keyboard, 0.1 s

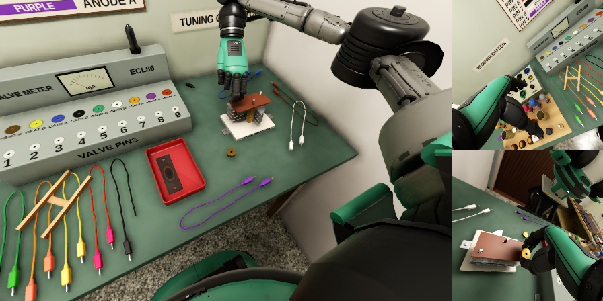R 51 343 447, 0 100 0, 11 0 -99, 18, tips 16 31 124, 24 64 125, 7 65 125, -10 43 56, -22 42 51. L -454 190 -25, 0 100 0, 46 0 -89, 96, tips 15 12 123, 21 -106 124, 4 -106 125, -13 -107 122, -28 -104 102. Base. Head -28 47. Camera 1261, 6 81 58, 100 -7 0

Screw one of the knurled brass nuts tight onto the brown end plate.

R> f2 x15
